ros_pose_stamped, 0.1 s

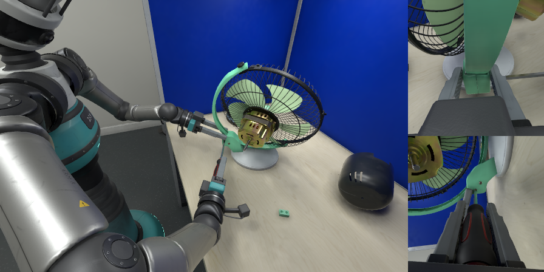R 430 -109 77, 52 85 -6, -19 5 -98, 30. L 495 37 90, 84 -42 -35, -45 -89 0, 38. Camera 256 -515 507, 22 78 -58, 95 -30 -3
right_pose: {position: {x: 0.4302, y: -0.1090, z: 0.0770}, orientation: {x: -0.679, y: 0.261, z: -0.124, w: 0.675}}
right_gripper: {position: 0.0296}
left_pose: {position: {x: 0.4949, y: 0.0368, z: 0.0902}, orientation: {x: 0.799, y: -0.192, z: 0.555, w: 0.131}}
left_gripper: {position: 0.0383}

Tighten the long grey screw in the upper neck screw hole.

right_pose: {position: {x: 0.4301, y: -0.1090, z: 0.0795}, orientation: {x: -0.705, y: 0.107, z: -0.276, w: 0.645}}
right_gripper: {position: 0.0000}
left_pose: {position: {x: 0.4935, y: 0.0345, z: 0.0901}, orientation: {x: 0.797, y: -0.195, z: 0.555, w: 0.136}}
left_gripper: {position: 0.0260}
